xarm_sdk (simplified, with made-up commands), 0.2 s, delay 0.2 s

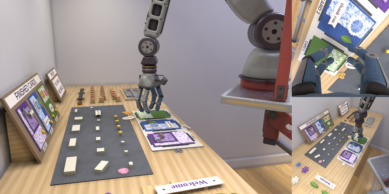R 644 153 52, -1 0 -100, 22 98 0, 37, tips 18 -26 146, 18 27 147, -18 27 147, -18 -27 146. Base. Camera 142 1018 351, 50 -83 -24, -86 -52 0
arm.set_servo_cartesian([644.0, 152.8, 51.5, -179.7, -0.8, 167.4])
arm.set_gripper_position(248)
arm.move_thumb(18.4, -26.1, 146.5)
arm.move_index(18.4, 26.7, 146.8)
arm.move_middle(-18.4, 26.5, 146.9)
arm.move_ring(-18.4, -26.6, 146.5)
base.move(0.0, 0.0, 0.0)

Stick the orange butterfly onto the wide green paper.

arm.set_servo_cartesian([753.8, 143.4, 48.8, -180.0, 0.3, 204.2])
arm.set_gripper_position(253)
arm.move_thumb(18.4, -26.2, 146.5)
arm.move_index(18.4, 27.0, 146.9)
arm.move_middle(-18.4, 26.4, 146.9)
arm.move_ring(-18.4, -26.7, 146.4)
